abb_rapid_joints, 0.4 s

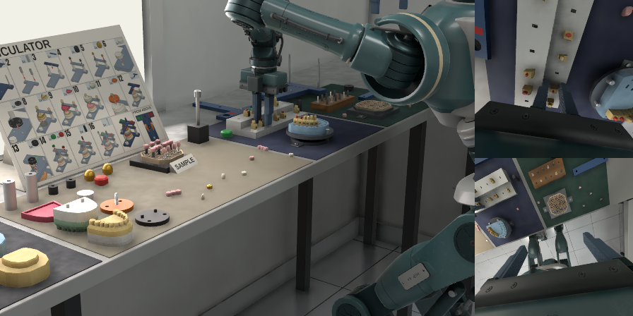R joints 143 39 -103 109 -45 97 -111, 325 -135 291, 0 0 -100, 0 -100 0, 110. L joints 115 35 -125 101 -73 68 -26, 464 174 32, 0 1 -100, -99 -13 0, 21. Torso joints 272. Base. Camera -822 1534 553, 67 -67 -31, -70 -71 0
T_ROB_R: MoveAbsJ [143.0,38.5,-102.6,109.3,-44.5,97.4,-110.8], vmax, fine, tool0;
T_ROB_R: g_MoveTo 110.0;
T_ROB_L: MoveAbsJ [115.4,35.3,-124.8,101.4,-72.7,68.3,-25.9], vmax, fine, tool0;
T_ROB_L: g_MoveTo 21.1;
Set_torso [271.8];
Set_base [0.0,0.0,0.0];

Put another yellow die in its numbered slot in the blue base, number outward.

T_ROB_R: MoveAbsJ [143.0,38.5,-102.6,109.2,-44.5,97.4,-110.8], vmax, fine, tool0;
T_ROB_L: MoveAbsJ [115.4,35.4,-124.8,101.8,-72.9,68.1,-25.1], vmax, fine, tool0;
T_ROB_L: g_MoveTo 8.1;
